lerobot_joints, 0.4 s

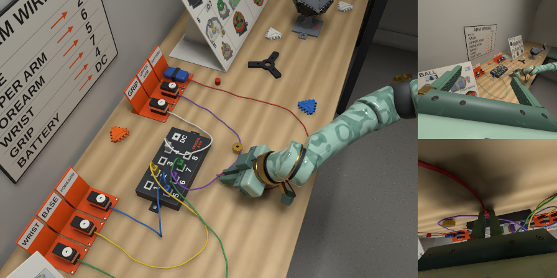R joints 47 42 -65 107 33 -79 -90, 558 -201 18, 70 -1 -71, 2 100 1, 11. L joints 14 66 27 126 -89 66 -45, 454 296 404, 65 -72 -24, -76 -63 -18, 110. Torso joints 302. Base. Camera 392 231 826, 25 -52 -82, -92 -39 -4
{"right_j1.pos": 46.5, "right_j2.pos": 41.7, "right_j3.pos": -64.5, "right_j4.pos": 107.5, "right_j5.pos": 33.4, "right_j6.pos": -79.4, "right_j7.pos": -89.9, "right_grip.pos": 10, "left_j1.pos": 14.3, "left_j2.pos": 66.5, "left_j3.pos": 26.8, "left_j4.pos": 125.6, "left_j5.pos": -89.4, "left_j6.pos": 65.6, "left_j7.pos": -44.8, "left_grip.pos": 100, "t1.pos": 301.9, "forward.pos": 0.0, "left.pos": 0.0, "turn_left.pos": 0.0}

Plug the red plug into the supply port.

{"right_j1.pos": 47.8, "right_j2.pos": 42.4, "right_j3.pos": -63.5, "right_j4.pos": 109.7, "right_j5.pos": 36.5, "right_j6.pos": -82.3, "right_j7.pos": -89.8, "right_grip.pos": 0, "left_j1.pos": 14.3, "left_j2.pos": 66.5, "left_j3.pos": 26.7, "left_j4.pos": 125.6, "left_j5.pos": -89.4, "left_j6.pos": 65.6, "left_j7.pos": -44.9, "left_grip.pos": 100, "t1.pos": 302.0, "forward.pos": -0.1, "left.pos": 0.0, "turn_left.pos": 0.0}
